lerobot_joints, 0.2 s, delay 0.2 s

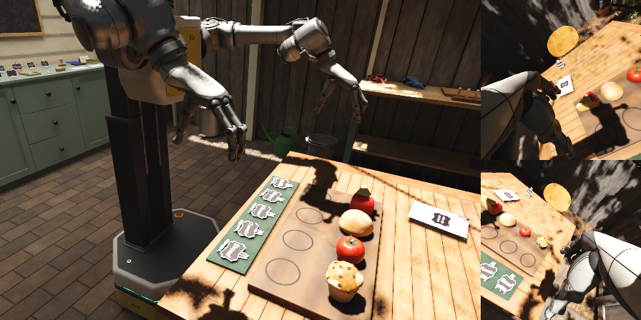R joints -3 139 -31 114 -26 14 155, 501 -487 1072, 0 0 -100, 100 0 0, 104, tips 9 -10 133, 25 112 135, 7 113 135, -11 113 131. L joints 89 35 -77 105 56 -85 91, 674 -32 1036, 0 0 -100, -100 0 0, 103, tips 9 10 133, 24 -113 135, 6 -106 135, -12 -110 132. Torso joints 693. Base. Camera 751 -922 1286, -35 83 -44, 91 41 4
{"right_j1.pos": -2.6, "right_j2.pos": 138.9, "right_j3.pos": -30.7, "right_j4.pos": 113.6, "right_j5.pos": -25.8, "right_j6.pos": 13.9, "right_j7.pos": 155.3, "right_grip.pos": 100, "right_thumb_x.pos": 8.8, "right_thumb_y.pos": -9.9, "right_thumb_z.pos": 133.1, "right_index_x.pos": 24.9, "right_index_y.pos": 112.2, "right_index_z.pos": 134.9, "right_middle_x.pos": 6.5, "right_middle_y.pos": 112.7, "right_middle_z.pos": 135.4, "right_ring_x.pos": -11.4, "right_ring_y.pos": 113.1, "right_ring_z.pos": 131.4, "left_j1.pos": 89.0, "left_j2.pos": 34.8, "left_j3.pos": -76.9, "left_j4.pos": 105.2, "left_j5.pos": 55.9, "left_j6.pos": -85.1, "left_j7.pos": 91.0, "left_grip.pos": 99, "left_thumb_x.pos": 8.8, "left_thumb_y.pos": 10.0, "left_thumb_z.pos": 133.1, "left_index_x.pos": 23.6, "left_index_y.pos": -112.5, "left_index_z.pos": 134.8, "left_middle_x.pos": 6.2, "left_middle_y.pos": -105.9, "left_middle_z.pos": 135.2, "left_ring_x.pos": -11.6, "left_ring_y.pos": -110.4, "left_ring_z.pos": 131.7, "t1.pos": 692.9, "forward.pos": 0.0, "left.pos": 0.0, "turn_left.pos": 0.0}

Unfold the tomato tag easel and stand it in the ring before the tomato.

{"right_j1.pos": -2.6, "right_j2.pos": 138.9, "right_j3.pos": -30.7, "right_j4.pos": 113.6, "right_j5.pos": -25.8, "right_j6.pos": 13.9, "right_j7.pos": 155.3, "right_grip.pos": 100, "right_thumb_x.pos": 8.8, "right_thumb_y.pos": -9.9, "right_thumb_z.pos": 133.1, "right_index_x.pos": 24.9, "right_index_y.pos": 112.2, "right_index_z.pos": 134.9, "right_middle_x.pos": 6.5, "right_middle_y.pos": 112.7, "right_middle_z.pos": 135.4, "right_ring_x.pos": -11.4, "right_ring_y.pos": 113.0, "right_ring_z.pos": 131.4, "left_j1.pos": 89.0, "left_j2.pos": 34.7, "left_j3.pos": -76.9, "left_j4.pos": 105.3, "left_j5.pos": 55.9, "left_j6.pos": -85.2, "left_j7.pos": 91.2, "left_grip.pos": 70, "left_thumb_x.pos": 8.8, "left_thumb_y.pos": 9.9, "left_thumb_z.pos": 133.1, "left_index_x.pos": 16.6, "left_index_y.pos": -112.5, "left_index_z.pos": 134.8, "left_middle_x.pos": 6.8, "left_middle_y.pos": -47.1, "left_middle_z.pos": 84.4, "left_ring_x.pos": -11.0, "left_ring_y.pos": -43.2, "left_ring_z.pos": 72.6, "t1.pos": 692.9, "forward.pos": 0.0, "left.pos": 0.0, "turn_left.pos": 0.0}
